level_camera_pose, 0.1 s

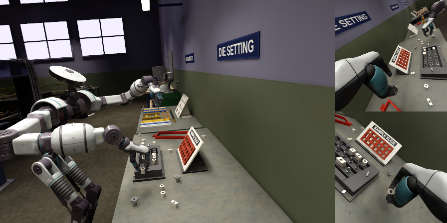R -171 519 1003, 5 100 1, 95 -5 31, 6, tips 21 39 153, 24 76 155, 9 56 79. L -103 311 1704, 13 98 -16, -63 20 75, 22, tips 22 -28 154, 22 -88 155, 9 -55 93. Base. Camera 1497, -2 22 98, 100 8 0
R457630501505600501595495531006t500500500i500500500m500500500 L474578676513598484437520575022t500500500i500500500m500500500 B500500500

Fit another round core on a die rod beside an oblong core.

R455628514504600502591495541000t502514496i502486496
